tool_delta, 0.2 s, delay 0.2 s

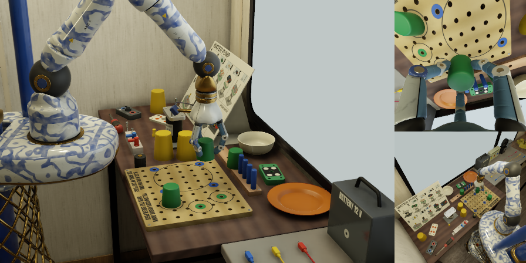R 27 669 1478, 0 100 0, 60 0 80, 42, tips 0 -28 146, 26 15 146, -25 14 146. Base. Camera 799, 0 38 92, 100 0 0

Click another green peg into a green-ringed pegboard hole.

R452416522500500501485t500527487i466480478m534480478 B500500500
